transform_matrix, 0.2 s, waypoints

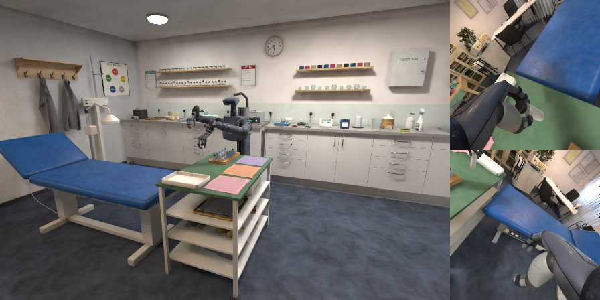R 437 -274 262, 0 0 -100, 97 26 0, 57, tips 15 11 124, 24 83 125, 6 83 125, -10 40 66, -21 39 60. L 719 305 172, 0 0 -100, -100 8 0, 21, tips 14 -29 124, 23 -66 125, 6 -65 125, -10 -42 56, -22 -41 51. Base. Camera 1876 1905 625, -64 -73 -24, -75 67 -1
right matrix: -0.257 0.966 -0.002 0.437 0.966 0.257 -0.004 -0.274 -0.004 -0.003 -1.000 0.262; gripper: 0.057; thumb: 0.015 0.011 0.124; index: 0.024 0.083 0.125; middle: 0.006 0.083 0.125; ring: -0.010 0.040 0.066; little: -0.021 0.039 0.060
left matrix: -0.080 -0.997 0.002 0.719 -0.997 0.080 -0.004 0.305 0.004 -0.002 -1.000 0.172; gripper: 0.021; thumb: 0.014 -0.029 0.124; index: 0.023 -0.066 0.125; middle: 0.006 -0.065 0.125; ring: -0.010 -0.042 0.056; little: -0.022 -0.041 0.051
base: 0.000 0.000 0.000

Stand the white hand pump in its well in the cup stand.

right matrix: -0.256 0.967 -0.001 0.437 0.967 0.256 -0.005 -0.274 -0.005 -0.002 -1.000 0.262
left matrix: -0.106 -0.994 0.001 0.690 -0.994 0.106 -0.004 0.286 0.004 -0.002 -1.000 0.173; gripper: 0.006; thumb: 0.016 -0.044 0.121; index: 0.022 -0.059 0.123; middle: 0.006 -0.059 0.123; ring: -0.011 -0.043 0.056
